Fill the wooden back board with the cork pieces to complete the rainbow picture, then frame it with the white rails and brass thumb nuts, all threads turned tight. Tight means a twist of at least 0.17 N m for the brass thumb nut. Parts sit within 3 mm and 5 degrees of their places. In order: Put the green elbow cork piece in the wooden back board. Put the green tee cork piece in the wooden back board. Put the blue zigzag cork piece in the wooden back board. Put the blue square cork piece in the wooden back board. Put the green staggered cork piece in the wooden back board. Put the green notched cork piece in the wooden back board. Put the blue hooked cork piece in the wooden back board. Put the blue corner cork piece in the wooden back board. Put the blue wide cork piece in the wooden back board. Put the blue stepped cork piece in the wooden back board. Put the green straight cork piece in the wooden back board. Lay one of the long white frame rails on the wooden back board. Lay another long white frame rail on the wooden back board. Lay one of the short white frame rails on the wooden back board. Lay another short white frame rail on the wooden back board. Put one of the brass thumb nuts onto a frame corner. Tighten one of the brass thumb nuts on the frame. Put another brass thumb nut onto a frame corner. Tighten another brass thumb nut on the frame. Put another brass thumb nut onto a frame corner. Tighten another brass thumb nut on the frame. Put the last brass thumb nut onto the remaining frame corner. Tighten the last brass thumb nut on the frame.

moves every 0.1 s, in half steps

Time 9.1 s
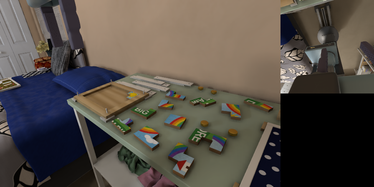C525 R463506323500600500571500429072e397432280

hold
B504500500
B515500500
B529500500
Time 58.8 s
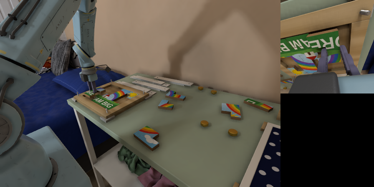C525 R434575428500600500429500571028e461468375

hold
R500500500
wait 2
R502502501
R502506501
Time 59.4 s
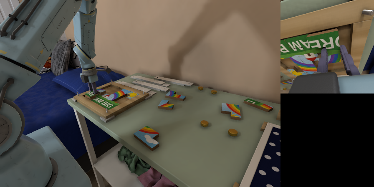C525 R434576428500600500429500571028e462468375

R501510503
R499510502
R500510500
R501508498
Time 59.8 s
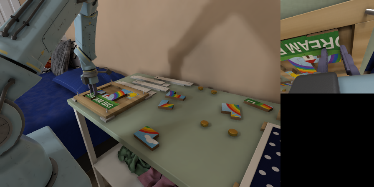C525 R434579428500600500429500571028e462469376

R501506498
hold
hold
hold
R500500500501500503508
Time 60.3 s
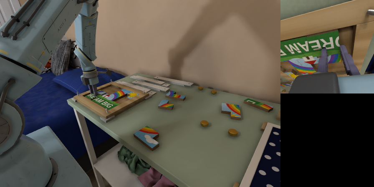C525 R434579428500600501429499571028e462470376

hold
R500500500500500500510
R500500500
R500498500
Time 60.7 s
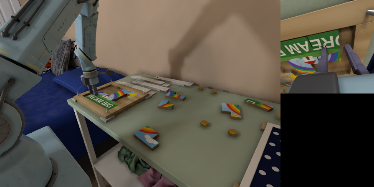C525 R434579428499600501429499571038e462470376

hold
R502486501
R503468499500502500500
R517456495500508500500
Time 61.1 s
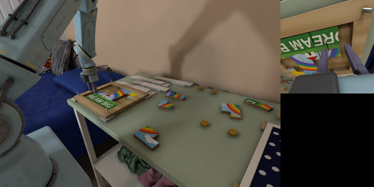C525 R435574428499600501430499572038e462468374

R541452491500516500500
R573456485500526500500
R596470480500536500500
R612484477500544500500
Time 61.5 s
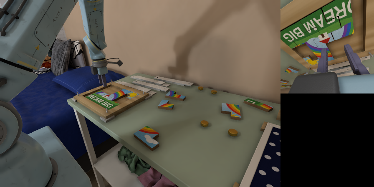C525 R453566425500600501448499586038e467462364

R620494476500550500500
R621498474498552499500
R619500476498554499500
R619500476500556500500
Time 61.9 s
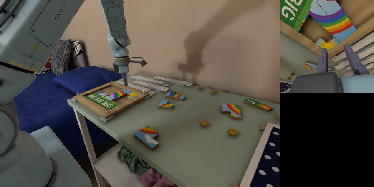C525 R476566420500600500481499598038e476462356

R620500476500558500500
R619500476500556500500
R619500476500554500500
R619502476500550500500
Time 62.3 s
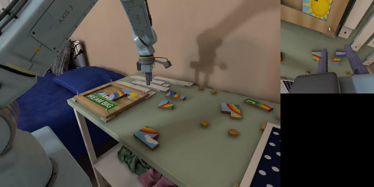C525 R506566414499600501529500596038e484465351

R616506477501546498500
R600514480501536498500
R584526483500528500500
R561534489498520499500e536540500
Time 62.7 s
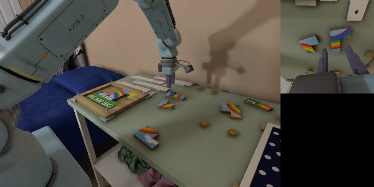C525 R525569410499600501551500586038e492472349

R534536493498514499500e525532502
R514528496500508500500
R504514499
hold
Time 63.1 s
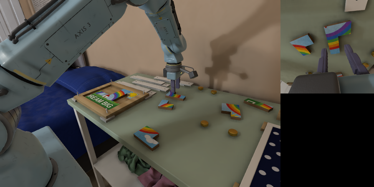C525 R530575409500600500557500582038e496477350

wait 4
R498500499
hold
hold
hold
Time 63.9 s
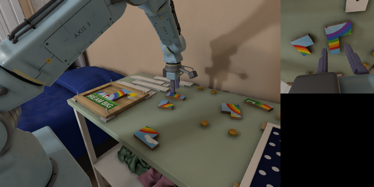C525 R530575409500600500557500582038e496477350

R500510500
R500522500
R500528500
R500526500
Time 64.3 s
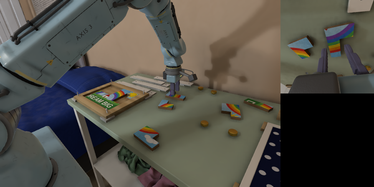C525 R530579409500600500557500582038e497479351

R500522500
R500518500
R500510500
R502504501501500498485
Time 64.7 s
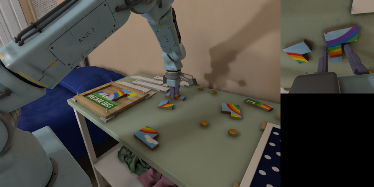C525 R530582409500600500557500582038e498481352

hold
R501500503
hold
hold
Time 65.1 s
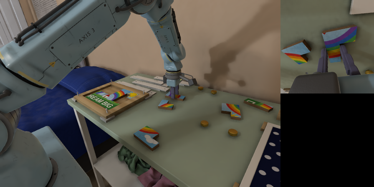C525 R530583409500600501557499582028e498481352

R500500500500500500492
hold
hold
hold
R500482500
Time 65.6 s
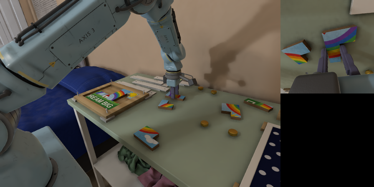C525 R530583409500600501557499582028e498481352

R496462501500496500500
R481444506500486500500
R461438514499474502500
R430444524500458500500
